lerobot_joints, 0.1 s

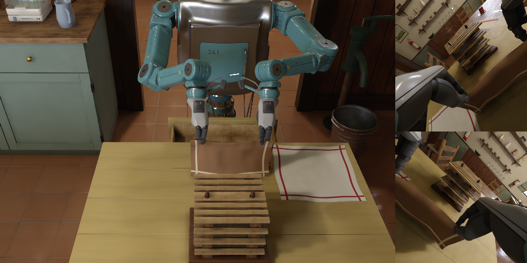R joints 74 9 -40 79 23 -94 37, 661 -98 947, 0 0 -100, 100 -1 0, 0, tips 16 40 123, 18 54 124, 6 45 63. L joints 96 21 -78 78 53 -78 56, 663 96 947, 0 0 -100, -100 1 0, 0, tips 15 -38 125, 16 -52 126, 6 -45 63. Torso joints 229. Base. Camera 1661 -116 1779, -78 0 -62, 0 100 0
{"right_j1.pos": 74.4, "right_j2.pos": 9.3, "right_j3.pos": -40.4, "right_j4.pos": 79.2, "right_j5.pos": 23.2, "right_j6.pos": -94.2, "right_j7.pos": 37.1, "right_grip.pos": 0, "right_thumb_x.pos": 16.2, "right_thumb_y.pos": 40.4, "right_thumb_z.pos": 123.3, "right_index_x.pos": 18.2, "right_index_y.pos": 54.0, "right_index_z.pos": 124.1, "right_middle_x.pos": 6.3, "right_middle_y.pos": 45.3, "right_middle_z.pos": 62.6, "left_j1.pos": 95.9, "left_j2.pos": 21.4, "left_j3.pos": -78.1, "left_j4.pos": 78.3, "left_j5.pos": 52.7, "left_j6.pos": -77.6, "left_j7.pos": 56.4, "left_grip.pos": 0, "left_thumb_x.pos": 14.6, "left_thumb_y.pos": -38.0, "left_thumb_z.pos": 125.2, "left_index_x.pos": 16.5, "left_index_y.pos": -51.8, "left_index_z.pos": 125.7, "left_middle_x.pos": 6.4, "left_middle_y.pos": -44.8, "left_middle_z.pos": 62.8, "t1.pos": 228.6, "forward.pos": 0.0, "left.pos": 0.0, "turn_left.pos": 0.0}

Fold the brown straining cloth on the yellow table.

{"right_j1.pos": 75.6, "right_j2.pos": 10.0, "right_j3.pos": -41.7, "right_j4.pos": 78.7, "right_j5.pos": 24.8, "right_j6.pos": -93.7, "right_j7.pos": 37.8, "right_grip.pos": 0, "right_thumb_x.pos": 17.3, "right_thumb_y.pos": 55.4, "right_thumb_z.pos": 117.2, "right_index_x.pos": 19.0, "right_index_y.pos": 40.7, "right_index_z.pos": 118.5, "right_middle_x.pos": 6.3, "right_middle_y.pos": 44.6, "right_middle_z.pos": 62.7, "left_j1.pos": 96.3, "left_j2.pos": 21.1, "left_j3.pos": -77.9, "left_j4.pos": 78.0, "left_j5.pos": 52.9, "left_j6.pos": -78.0, "left_j7.pos": 56.4, "left_grip.pos": 0, "left_thumb_x.pos": 17.1, "left_thumb_y.pos": -59.1, "left_thumb_z.pos": 116.9, "left_index_x.pos": 20.1, "left_index_y.pos": -31.3, "left_index_z.pos": 116.6, "left_middle_x.pos": 6.4, "left_middle_y.pos": -44.8, "left_middle_z.pos": 62.7, "t1.pos": 228.2, "forward.pos": 0.0, "left.pos": 0.0, "turn_left.pos": 0.0}
